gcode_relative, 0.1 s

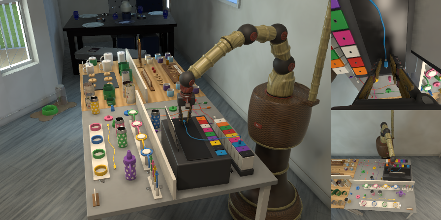R 705 -115 197, -10 -19 -98, 88 -48 0, 28. Base. Camera 1691 1145 1102, -50 -73 -47, -82 57 -1

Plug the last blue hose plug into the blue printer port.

G91 G1 X0.1 Y0.0 Z-2.3
